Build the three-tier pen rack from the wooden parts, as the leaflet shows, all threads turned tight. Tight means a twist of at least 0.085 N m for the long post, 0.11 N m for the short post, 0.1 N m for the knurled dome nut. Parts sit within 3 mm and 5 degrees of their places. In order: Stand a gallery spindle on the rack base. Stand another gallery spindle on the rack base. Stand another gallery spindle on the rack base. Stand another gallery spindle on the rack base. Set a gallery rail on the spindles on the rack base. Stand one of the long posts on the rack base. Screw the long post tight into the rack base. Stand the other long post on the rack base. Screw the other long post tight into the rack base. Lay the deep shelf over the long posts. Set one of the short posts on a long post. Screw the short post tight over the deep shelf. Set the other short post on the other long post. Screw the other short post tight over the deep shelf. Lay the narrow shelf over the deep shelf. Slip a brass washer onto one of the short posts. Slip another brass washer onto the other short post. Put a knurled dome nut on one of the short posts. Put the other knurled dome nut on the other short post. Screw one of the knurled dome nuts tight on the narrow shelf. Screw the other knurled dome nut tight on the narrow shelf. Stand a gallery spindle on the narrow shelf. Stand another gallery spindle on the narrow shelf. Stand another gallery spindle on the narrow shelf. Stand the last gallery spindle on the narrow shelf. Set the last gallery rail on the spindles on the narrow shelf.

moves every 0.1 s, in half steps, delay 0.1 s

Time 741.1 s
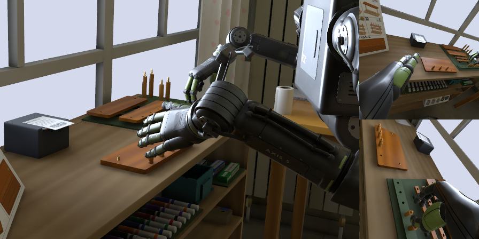C515 R520596671493600497409493458027t515526625i524567625m506568625r490541566l478539560e616565680 L514576513535557574592493462030t556396575i526356596m505346602r483356597l461379588e587573445

R500524500
R500534500
R500536500
R499530499
R499522499
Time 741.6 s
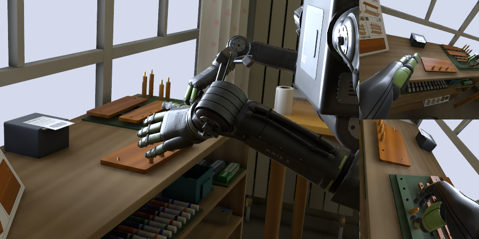C515 R520605671493600497409493458027t515526625i524567625m506568625r490541566l478539560e617568678 L514576513535557574592493462030t556396575i526356596m505346602r483356597l461379588e587573445

R500512500
R500504500
hold
hold
Rt500506500i499495500m500495500
hold
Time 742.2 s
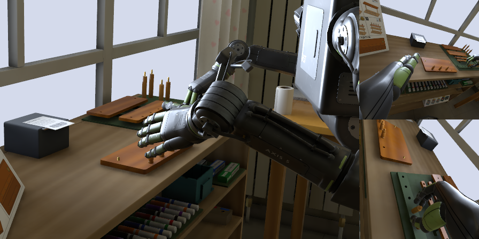C515 R520606672493600497409493458025t515527625i524567625m506567625r490541566l478539560e617568678 L514576513535557574592493462030t556396575i526356596m505346602r483356597l461379588e587573445

Ri500495500m500495500
Rt500505500i500495500m500495500
Rt500505500i500495500m500495500
Rt500505500i500494500m500495500
Rt500505500i500494500m500495500
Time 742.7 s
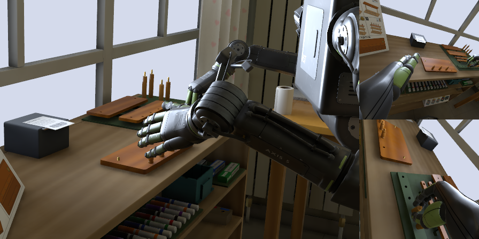C515 R520606671493600497409493458008t515535625i524558626m506558625r490541566l478539560e617568678 L514576513535557574592493462030t556396575i526356596m505346602r483356597l461379588e587573445

Rt500503500i500494500m500495500
Rt500503499i500498499m500499499
Rt500507497i499497498m500498498r500500499l501500499
Rt501512496i499496498m500496498r500500497l501500497
Rm500496498
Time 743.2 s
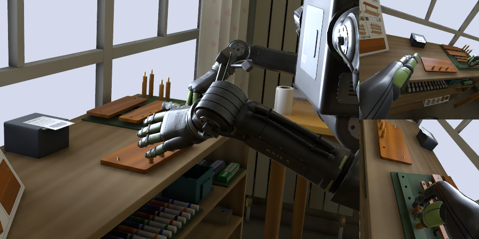C515 R520606671493600497409493458005t515537624i524556625m506557625r490540565l479539559e617568678 L514576513535557574592493462030t556396575i526356596m505346602r483356597l461379588e587573445

Rt501510497m500495498r500500497
R499494499t501509497i498495498r500500497l501501497
R499488499
R499482501r500500497
R499478499r500500497l500500498
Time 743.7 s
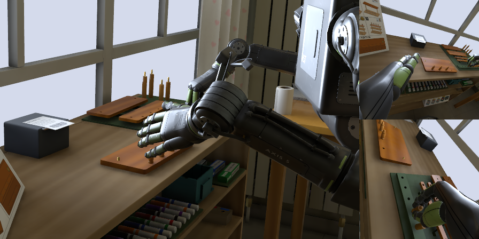C515 R520604672493600497409493458004t515537624i524556625m506557625r490540561l479540555e617568678 L514576513535557574592493462030t556396575i526356596m505346602r483356597l461379588e587573445

R497462492500498500500
R496446479500494500500r500501497l500500498
R487452445499486499500
R478468411499478499500e462476530
R474482396499472499500r500501498l500501499
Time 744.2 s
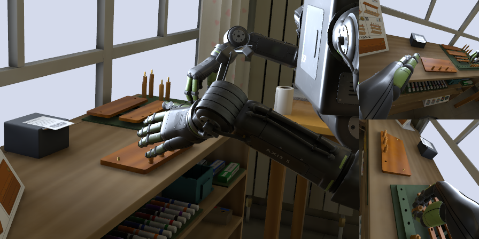C515 R517594660494600496414493450004t515537624i524556625m506557625r490541557l479540552e612564683 L514576513535557574592493462030t556396575i526356596m505346602r483356597l461379588e587573445

R474490393500472500500
R475498391499472501500
R476504393497472500500r499501499l500501499
R479510404497474500500
R481514417497478500500
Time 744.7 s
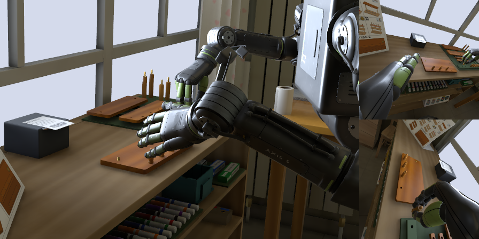C515 R511594632496600494430493429004t515537624i523556625m506557625r490542556l478541551e593554692 L514576513535557574592493462030t556396575i526356596m505346602r483356597l461379588e587573445

R481516422497480500500e431534488
R479522418499478501500e433576465
R482528424499480501500
R490532456
R497532486
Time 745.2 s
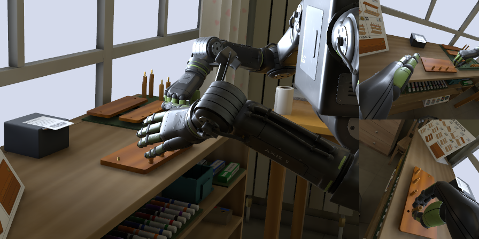C515 R507601614497600493442493419004t515537624i523556625m506557625r490542556l478542551e578567685 L513576513535557574592493462030t556396575i526356596m505346602r483356597l461379588e587574445

R501518499499498501500
hold
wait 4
R501498501
hold
hold
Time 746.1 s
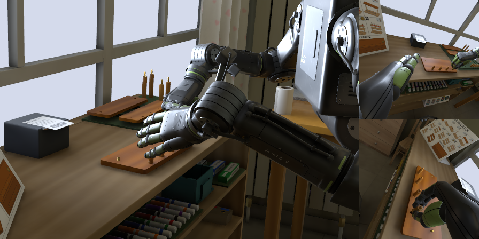C515 R507603614497600493443492418004t515537624i523556625m506557625r490542556l478542551e578568685 L514576513535557574592493462030t556396575i526356596m505346602r483356597l461379588e587574445

R503502500501500504500
R504506499501500507500
hold
R500502500501500501500
R500502500m500494497r500501500
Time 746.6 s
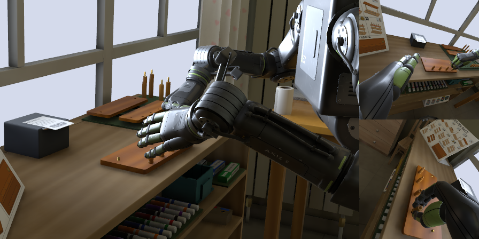C515 R508604614494600494443491418004t515537624i523556625m506557625r490542556l478542551e580568685 L514576513535557574592493462030t556396575i526356596m505346602r483356597l461379588e587574445

R500504500
R500504500
R500504500
hold
hold
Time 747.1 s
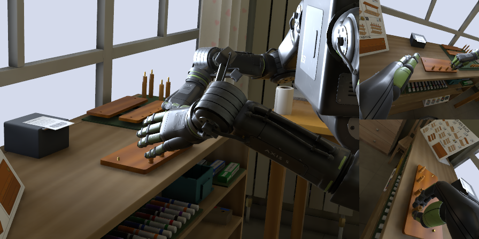C515 R507605614494600494443492418004t515537624i523556625m506557625r490543556l478542551e580568685 L514576513535557574592493462030t556396575i526356596m505346602r483356597l461379588e587574445

hold
R501502501
R501506501
R500508500
R500506500t500507498i500497499m500496498
Rt500502500i500499500m500499500
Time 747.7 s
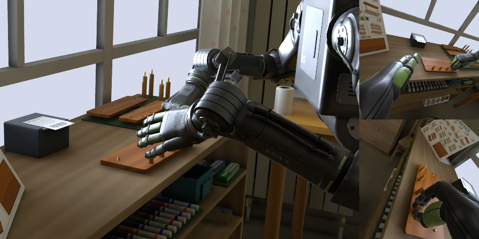C515 R507607614494600494443492418004t515537624i523556625m506557625r490543556l478542551e580569684 L514576513535557574592493462030t556396575i526356596m505346602r483356597l461379588e587574445

Rt500499500i500501500m500501500
Rt500497500i500503500m500503500
Rt500495500i500505500m500505500
Rt500491500i500511500m500509500r500498504l500499504
Rt500493500i500508500m500507500r500499503l500499503
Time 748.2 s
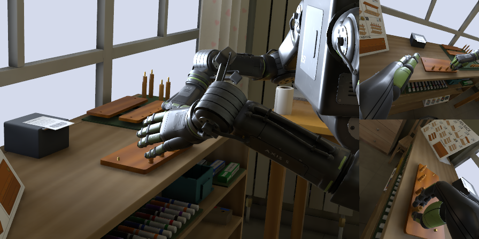C515 R507607614494600494443492418012t515533625i524560626m506561625r490543556l478542551e580569684 L514576513535557574592493462030t556396575i526356596m505346602r483356597l461379588e587574445

Rm500504500r500498507l501498506
Rr500499504l501499503
Rr500500504
Rr500500502l500500502
R500494500r500500502
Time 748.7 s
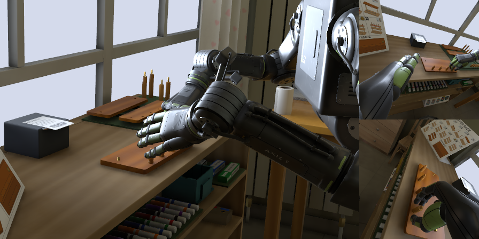C515 R507607614494600494443492418024t515527624i524566626m506567625r490541563l478539557e580569684 L514576513535557574592493462030t556396575i526356596m505346602r483356597l461379588e587574445

R500490500r500500502
R500482500r500500502l500500502
R501472501
R500458508500504500500r500499501l501500501
R499450524500514500500
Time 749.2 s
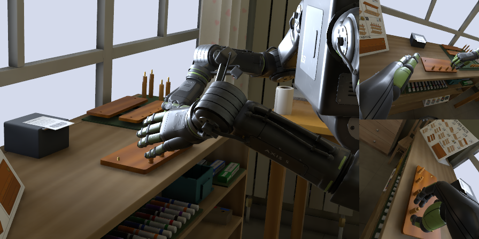C515 R507601614494600494442492419024t515527624i524567626m506567625r490541566l478539559e579566686 L514576513535557574592493462030t556396575i526356596m505346602r483356597l461379588e587574445

R499458561500534500500e538448529
R499472592501554499500e564438532
R498482605501562499500e571456519
R497488606500564497500e571494499
R497494612500566497500e566526481
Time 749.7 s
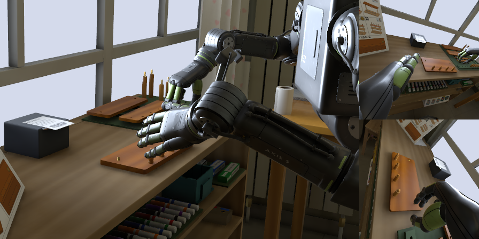C515 R507594637493600497412492453024t515527624i524567626m506567625r490540566l479539559e594556691 L514576513535557574592493462030t556396575i526356596m505346602r483356597l461379588e587573445

R495500619501568499500
R495510619501570499500
R497516617500570497500
R497520609500564497500
R497522595503556497500
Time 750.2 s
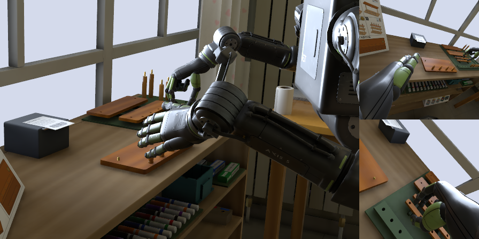C515 R506596668494600500401494513024t515527624i524567626m506567625r490540566l479539559e605565684 L514576513535557574592493462030t556396575i526356596m505346602r483356597l461379588e587573445

R498520574501546499500
R498516554501536499500
R499512533501520499500
hold
hold
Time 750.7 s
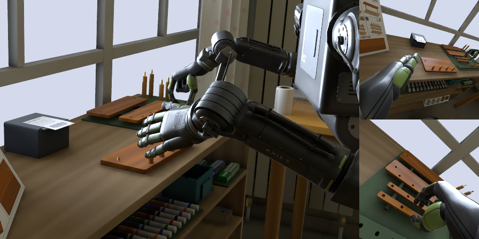C515 R506600681495600502408495538024t515527624i524567626m506567625r490540566l479539559e605569682 L514576513535557574592493462030t556396575i526356596m505346602r483356597l461379588e587573445

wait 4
R499498499
hold
R499500499
hold
hold
R503514497
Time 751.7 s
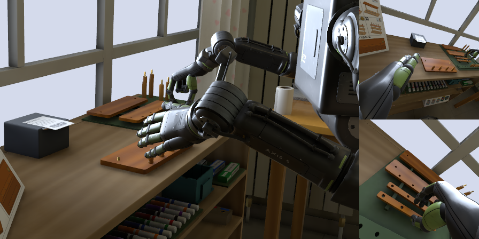C515 R505600680495600502408495538024t515527624i524567626m506567625r490540566l479539559e604569682 L514576513535557574592493462030t556396575i526356596m505346602r483356597l461379588e587573445

R504530496
R504538496
R501532499501502501500
R501520499
R500508500
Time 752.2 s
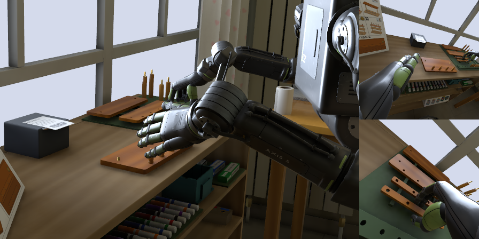C515 R506608680495600502408494539024t515527624i524567626m506567625r490540566l479539559e606572679 L514576513535557574592493462030t556396575i526356596m505346602r483356597l461379588e587573445

hold
hold
Rt500504500i500496500m500497500
Rt500505500i500494500m500495500
Rt500505500
Rt500505500i500494500m500495500
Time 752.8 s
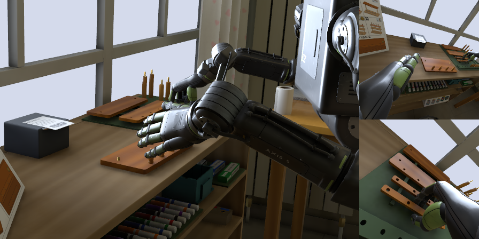C515 R506608680494600502408494539017t515531624i524562626m506563625r490540566l479539559e606572679 L514576513535557574592493462030t556396575i526356596m505346602r483356597l461379588e587573445

Rt500504500i500494500m500495500
Rt499500500i500499500m500495500
Rt500505498i499498498m500499499
Rt501510497i499496498m500498498r500500498l500500498
Rt501514496i499494498m499497498r500500497
